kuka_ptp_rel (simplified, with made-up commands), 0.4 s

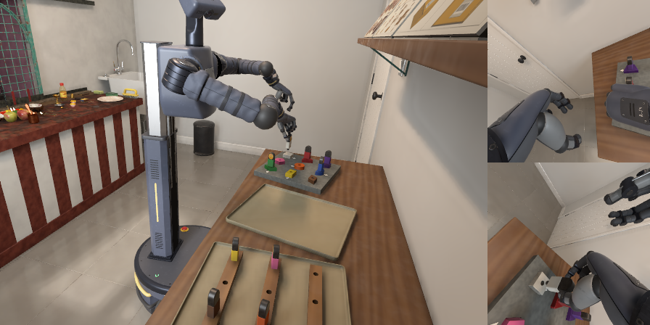R joints 67 -6 -93 88 28 -66 25, 466 214 124, 41 -15 -90, 35 94 0, 13, tips 16 25 124, 16 63 126, 7 45 63, -10 43 56, -22 42 51. L joints 52 82 -52 140 51 -87 78, 418 330 242, 0 0 -100, -92 -38 0, 51, tips 15 -13 124, 24 -79 125, 6 -80 125, -10 -40 66, -21 -39 60. Torso joints 703. Base. Camera 464 -1286 597, -13 91 -39, 98 17 5

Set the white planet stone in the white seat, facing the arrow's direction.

R: PTP_REL {A1 -0.49, A2 -0.05, A3 -0.52, A4 -1.80, A5 0.42, A6 2.04, A7 -1.64}
R: GRIP(0.0)
L: GRIP(51.6)
